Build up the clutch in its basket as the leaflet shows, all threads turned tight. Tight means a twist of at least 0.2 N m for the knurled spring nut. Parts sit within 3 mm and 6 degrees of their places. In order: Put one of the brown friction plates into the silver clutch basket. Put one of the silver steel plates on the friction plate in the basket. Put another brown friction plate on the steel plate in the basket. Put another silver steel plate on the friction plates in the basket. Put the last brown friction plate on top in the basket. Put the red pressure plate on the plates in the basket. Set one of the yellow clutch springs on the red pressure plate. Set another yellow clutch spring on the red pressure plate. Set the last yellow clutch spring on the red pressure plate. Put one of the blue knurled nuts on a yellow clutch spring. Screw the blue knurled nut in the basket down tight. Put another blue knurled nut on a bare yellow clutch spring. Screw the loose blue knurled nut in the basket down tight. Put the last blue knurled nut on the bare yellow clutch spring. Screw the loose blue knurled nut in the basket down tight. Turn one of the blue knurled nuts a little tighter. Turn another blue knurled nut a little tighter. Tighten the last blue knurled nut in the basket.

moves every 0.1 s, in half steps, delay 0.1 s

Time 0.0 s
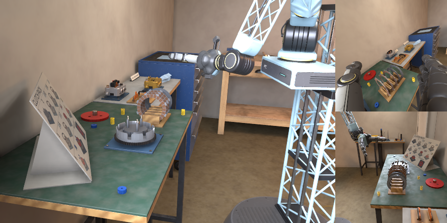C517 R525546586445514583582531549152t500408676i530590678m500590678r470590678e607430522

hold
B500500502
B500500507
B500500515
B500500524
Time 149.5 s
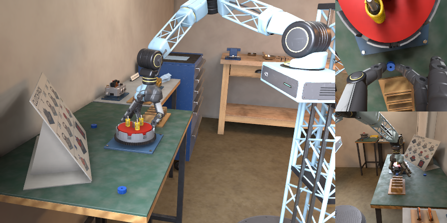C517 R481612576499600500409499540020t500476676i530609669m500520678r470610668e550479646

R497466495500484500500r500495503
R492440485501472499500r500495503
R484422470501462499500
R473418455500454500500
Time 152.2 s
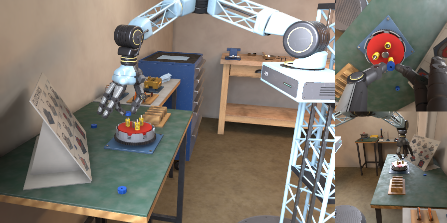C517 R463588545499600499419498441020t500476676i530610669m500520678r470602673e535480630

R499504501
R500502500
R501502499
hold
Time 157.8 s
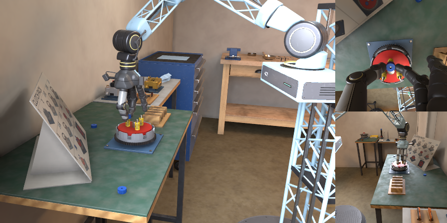C517 R463592545500600500546500589020t500476675i530600674m500519677r470598675e533457610

R501500501500592500500
R500498503501594501500
R501498501501594501500
R501498501500596500500
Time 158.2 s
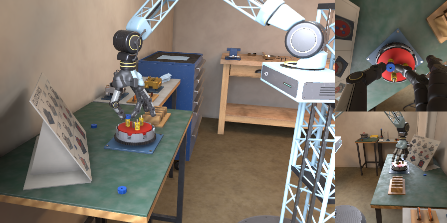C517 R463592545500600500591500541020t500476675i530600675m500519677r470595676e534450602

R500500503500596500500
R500500503500596500500
R501498501501596501500
R501498501501598501500
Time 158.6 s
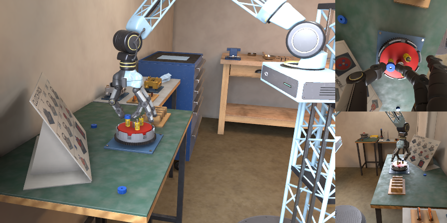C517 R463592545500600500596500473020t500476675i530600675m500519677r470595676e534445594

R501500501500602500500
R500498503500604500500
R500500503500604500500
R500500500500602500500
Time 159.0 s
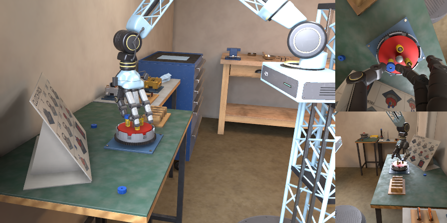C517 R463592545500600500554500416020t500476675i530600675m500520678r470595676e534440584

R500498500500604500500
R501498501501606501500
R499498501501608501500e503482436
R499498501500608500500
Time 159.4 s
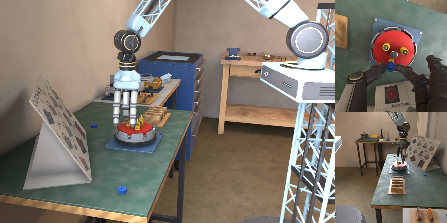C517 R462592545500600500482500402020t500477675i530600675m500520678r470595676e535436572

R499500501500600500500
R499498501500564500500
R500498500
R501498501500504500500
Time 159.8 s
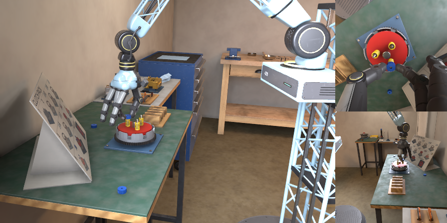C517 R462592545500600500431500428020t500476675i530600675m500520678r470595677e535435565

hold
R500498500
R500500500501498499500t500506498i500499500m500492497
R500500500500488500500t500502499m500497499e499502513
